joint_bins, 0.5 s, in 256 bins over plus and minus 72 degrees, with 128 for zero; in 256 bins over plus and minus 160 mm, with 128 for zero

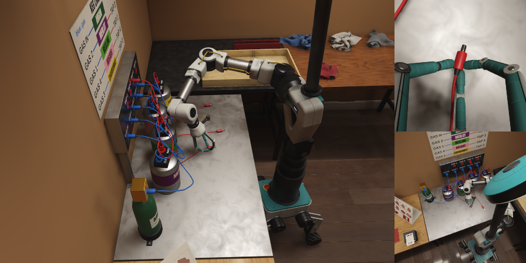R joints 103 37 -109 94 -69 86 145, 457 -102 16, -36 1 -93, 4 100 0, 12, tips 0 -17 199, 10 6 198, -7 5 197. Torso joints 240. Base. Camera 689 916 1181, -12 -70 -70, -98 19 -2

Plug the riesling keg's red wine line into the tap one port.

143 130 144 136 129 143 80 0 128 125 128 133 131 131 121 132 131 128 128 128 128
